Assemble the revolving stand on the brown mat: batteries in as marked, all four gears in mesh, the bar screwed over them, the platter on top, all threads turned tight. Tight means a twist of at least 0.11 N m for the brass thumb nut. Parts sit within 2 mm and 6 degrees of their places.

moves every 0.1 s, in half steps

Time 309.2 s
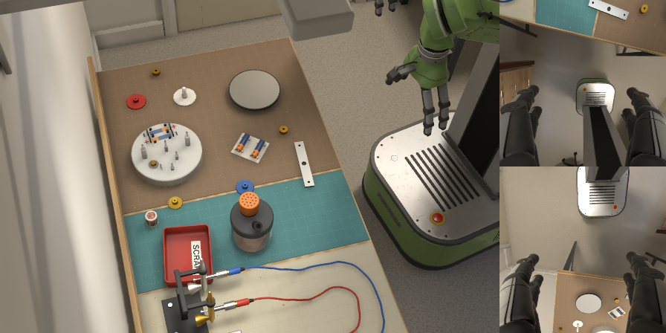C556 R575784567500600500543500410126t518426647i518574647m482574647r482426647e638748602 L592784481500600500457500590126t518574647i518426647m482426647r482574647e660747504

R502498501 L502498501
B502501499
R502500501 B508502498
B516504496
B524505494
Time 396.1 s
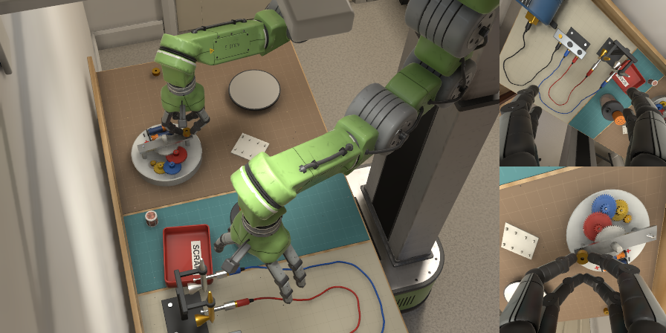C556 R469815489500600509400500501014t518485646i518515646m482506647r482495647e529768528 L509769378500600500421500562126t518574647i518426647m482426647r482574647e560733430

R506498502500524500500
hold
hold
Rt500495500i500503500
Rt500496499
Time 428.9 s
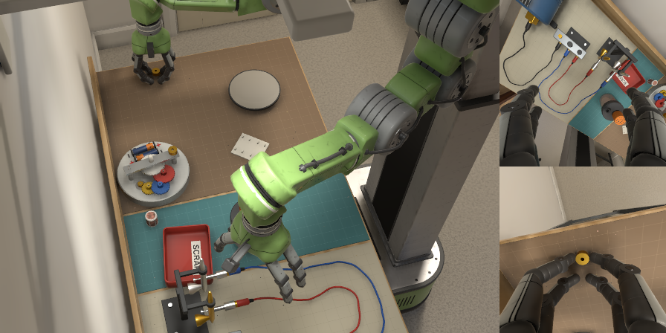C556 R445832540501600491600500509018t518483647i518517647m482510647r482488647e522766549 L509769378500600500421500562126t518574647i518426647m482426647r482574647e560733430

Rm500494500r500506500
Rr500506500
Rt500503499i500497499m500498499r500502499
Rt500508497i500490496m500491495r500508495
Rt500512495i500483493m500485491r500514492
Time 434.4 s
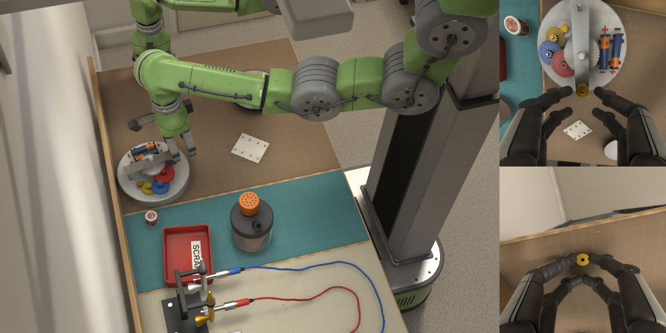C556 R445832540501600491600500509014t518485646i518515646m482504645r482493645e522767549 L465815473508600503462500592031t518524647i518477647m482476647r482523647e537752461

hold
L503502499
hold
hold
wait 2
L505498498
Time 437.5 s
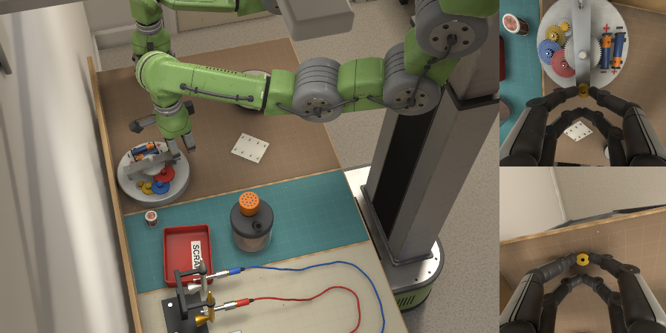C556 R445832540501600491600500509014t518485646i518515646m482504645r482493645e522767549 L466816473508600503462500592012t519515646i518486646m482495645r482505645e538753461

L520498508
L525496512
L527496513
L525498512
L522498511
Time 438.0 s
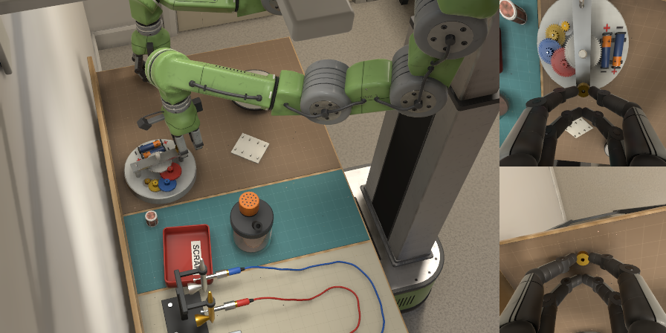C556 R445832540501600491600500509014t518485646i518515646m482504645r482493645e522767549 L470816475508600503462500592012t519515646i518486646m482495645r482505645e543754462

L522496511
L523498511
L523498511
L522498511
L520496510
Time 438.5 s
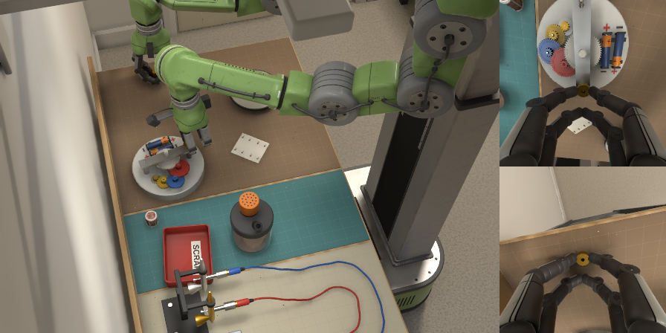C556 R445832540501600491600500509014t518485646i518515646m482504645r482493645e522767549 L475816477508600503462500592012t519515646i518486646m482495645r482505645e546756462

L515498506
hold
hold
Lt500511500i500495499
Lt500510499
hold
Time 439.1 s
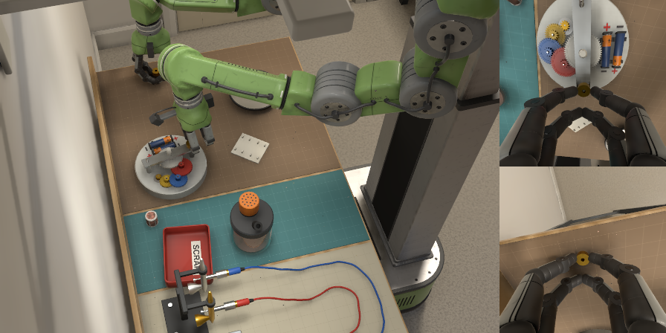C556 R445832540501600491600500509014t518485646i518515646m482504645r482493645e522767549 L476816478508600503462500592021t519521645i518484645m482495645r482505645e547756462

Lt500505500i500494499
Lt500500501i500493501
Lt500498501i500495501
Lt500498501i500498502
L503498499
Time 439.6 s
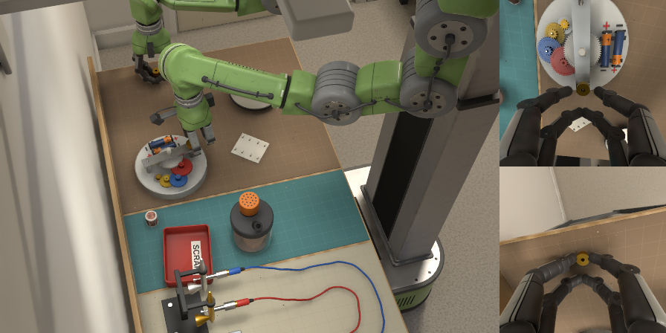C556 R445832540501600491600500509014t518485646i518515646m482504645r482493645e522767549 L476816478508600503462500592031t519524646i518477645m482495645r482505645e547756462

hold
hold
hold
R503482499 L503484499
R503464499 L503466499
R504440491500496500500 L503442499
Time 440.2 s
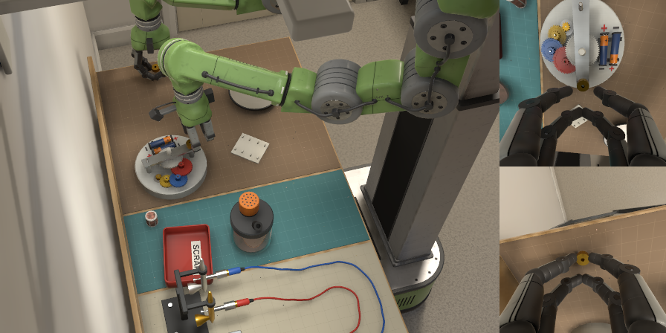C556 R445827540500600491600500509014t518485646i518515646m482504645r482493645e522767549 L476811478508600503462500592030t519523646i518477646m482495645r482505645e547755462

R504422478500488500500 L505424493
R505420455500460500500 L511408472
R506434434501432498500e478460474 L520404443500496500500e501474492
R506450419501412498500 L530424411500490500500
R507466410500404500500 L537452388500484500500
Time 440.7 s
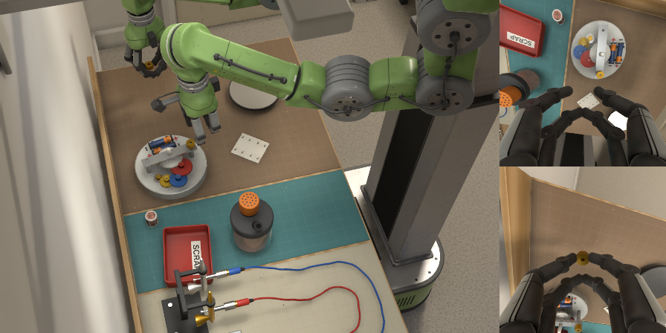C556 R446811524505600493580500560014t518485646i518515646m482504645r482493645e519759544 L481789464506600504457499590030t519523646i518477646m482495645r482505645e550748458

R510480407500404500500 L545468380498482499500
R510482409500402500500 L545468378497480501500
R511490412498402499500 L543470377496480500500
R509494411497404501500 L543472379496480500500
R510498409497404501500 L543472379497478501500
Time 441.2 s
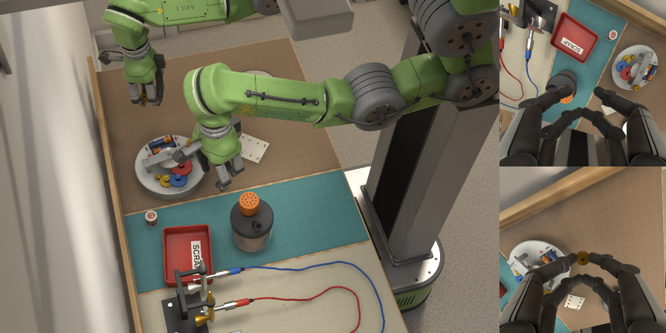C556 R448808499509600500501500600014t518485646i518515646m482504645r482493645e514751532 L491781431503600503441499581030t519523646i518477646m482495645r482505645e560742449

R510498409497402501500 L543470377497478501500
R510498409497402501500 L543470377496480500500
R510496409499406502500 L545470378496480500500e497486463
R511498410499424502500 L545470380495478502500
R510502414497444501500 L542470381495480502500
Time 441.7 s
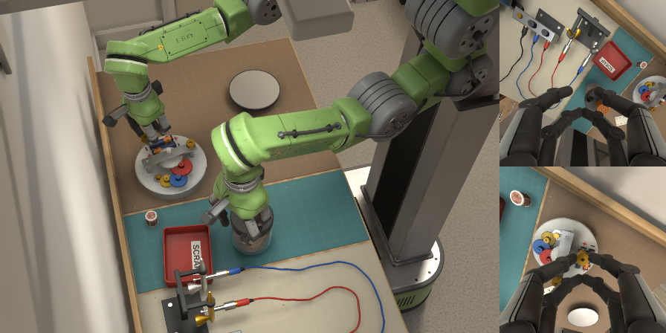C556 R450808477507600507431500573014t518485646i518515646m482504645r482493645e510743517 L501774401501600502427499569030t519523646i518477646m482495645r482505645e562738440

R506514440497470501500 L540472391496484500500
R504522474 L534476406498488499500
R502516494 L526480433498494499500
L518486460
L509492482
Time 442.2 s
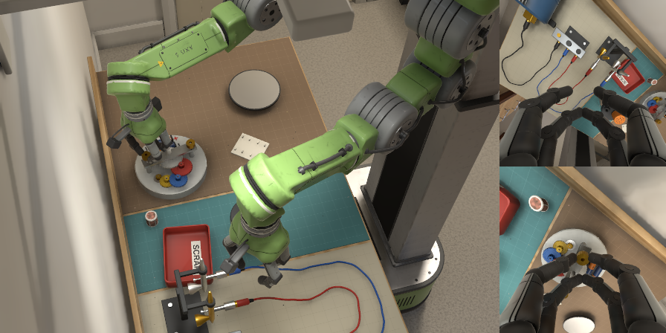C556 R451812468506600507422500563014t518485646i518515646m482504645r482493645e508741511 L509769378500600501422499562030t519523646i518477646m482495645r482505645e560732430

hold
hold
hold
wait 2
L502498505
L502498507
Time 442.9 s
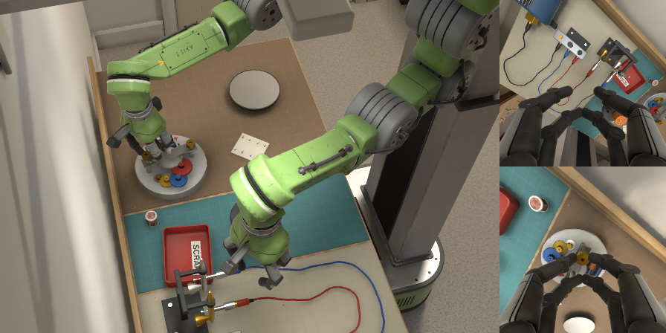C556 R451812468505600506422500563014t518485646i518515646m482504645r482493645e508742511 L509769378500600501422500562030t519523646i518477646m482495645r482505645e560732430

hold
hold
hold
R501500503500498500500
R499504502500496500500
R499506502
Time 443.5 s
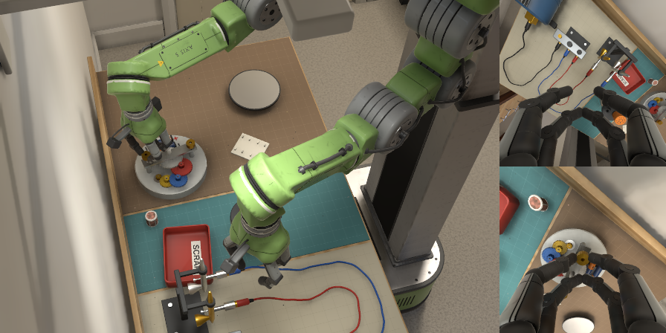C556 R450812468506600507422500562014t518485646i518515646m482504645r482493645e508741511 L509769378500600501422500562030t519523646i518477646m482495645r482505645e560732430

R501506503
R503508503
R503508503
R501508503
R501508503
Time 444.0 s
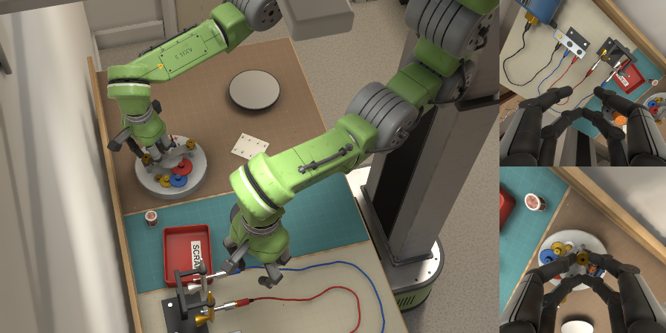C556 R450815468505600507421500562014t518485646i518515646m482504645r482493645e508742511 L509769378500600501422500562030t519523646i518477646m482495645r482505645e560732430

hold
R501500503m500484492r500516492
hold
hold
R507500498500548500500
R509500493500594500500
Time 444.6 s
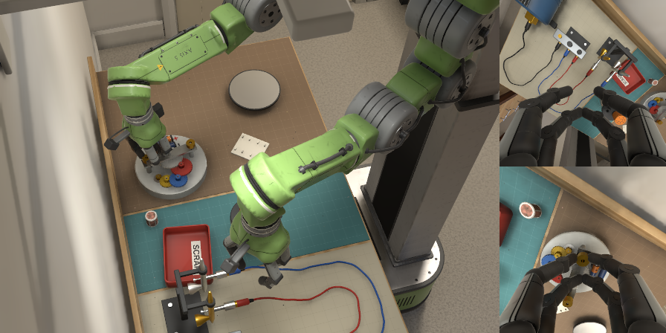C556 R451816467507600505438500579013t518486646i518515646m482504645r482493645e508742511 L509769378500600501422500562030t519523646i518477646m482495645r482505645e560732430

R508500490500612500500
R506500490500614500500
R504500489500614500500
R502500490498614499500
R500500489498614499500
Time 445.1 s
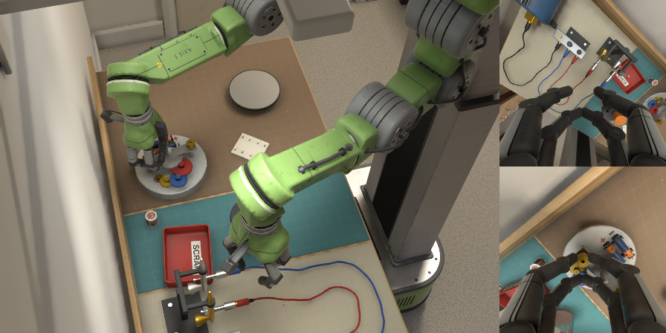C556 R451816464508600496539501592012t518486646i518515646m482504645r482493645e508746512 L509769378500600501422500562030t519523646i518477646m482495645r482505645e560732430

R497500490501616498500
R495498492501616498500
R492500493500614500500
R491500496500614500500
R490498498498614499500
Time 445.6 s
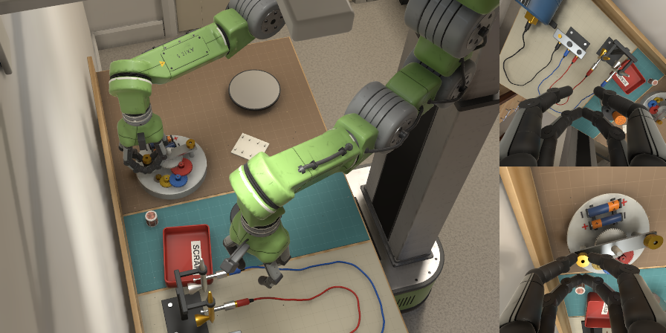C556 R448816462502600492598500520012t518486646i518515646m482504645r482493645e509750513 L509769379500600501422500562030t519523646i518477646m482495645r482505645e560732430

R489500500498614499500
R488500504500614500500 L501498503
R489498506500614500500
R490498509500614500500
R492500510500614500500
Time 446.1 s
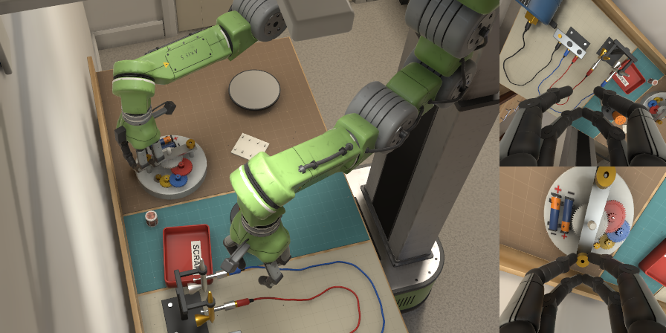C556 R445816463493600495556499417012t518486646i518514646m482504645r482493645e510752514 L509769379500600501422500562030t519523646i518477646m482495645r482505645e560732430

R495500513502616501500
R497498514502614501500
R499498514500614500500
R502498516499614502500
R504498517499616502500
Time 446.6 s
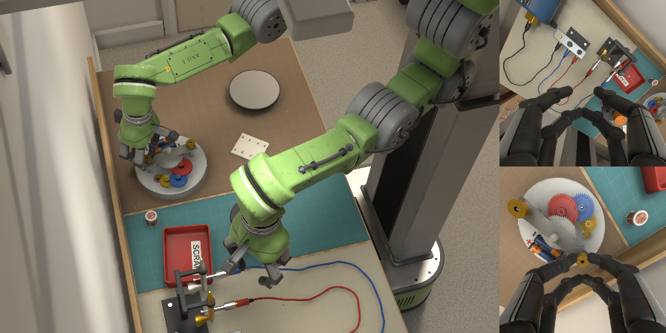C556 R445816467492600503454500411012t518486646i518514646m482504645r482493645e511752512 L509769378500600501422500562030t519523646i518477646m482495645r482505645e560732430

R508498514500614500500
R510500513500608500500
R507498509500580500500
R506498507500548500500
R504500506500534500500
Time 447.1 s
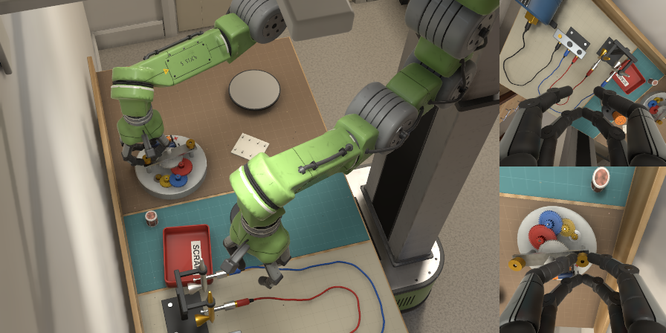C556 R446816468497600507407500462012t518486646i518514646m482504645r482493645e510751512 L509769378500600501422500562030t519523646i518477646m482495645r482505645e560732430

R504500506500530500500
R504498506500530500500
R505498504500530500500
R505500504500528500500
R506498507500522500500e498506499
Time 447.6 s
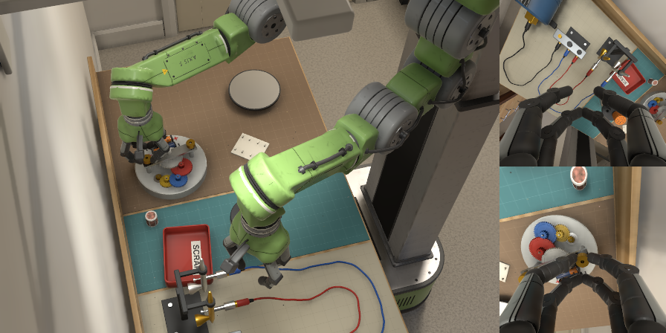C556 R447816469499600508400500492012t518486646i518514646m482504645r482493645e509751511 L509769378500600501422500562030t519523646i518477646m482495645r482505645e560732430

R504498506500512500500e497506501
hold
hold
hold
Rt500494499i500503499
Rt500496498
